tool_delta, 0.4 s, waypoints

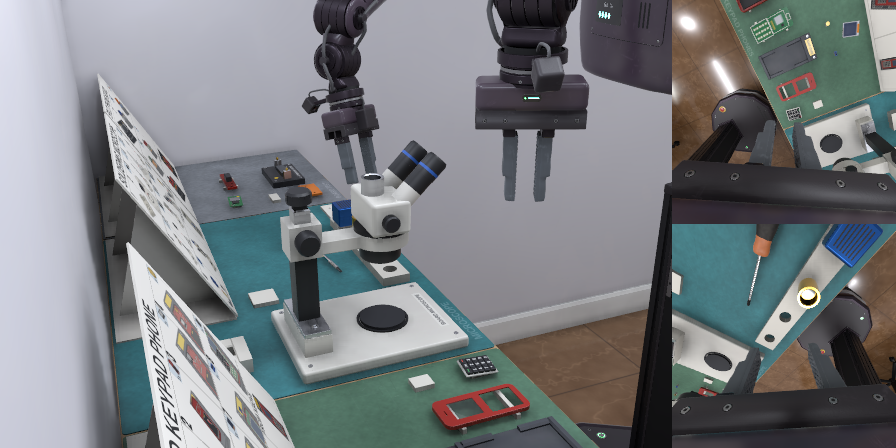R 27 435 1249, 17 95 -27, 57 13 81, 55. L 195 285 747, 0 100 0, -99 0 17, 20. Base. Camera 595, -2 39 92, 100 4 0

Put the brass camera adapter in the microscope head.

R560538544491486516500 L500500500500500500500 B500500500
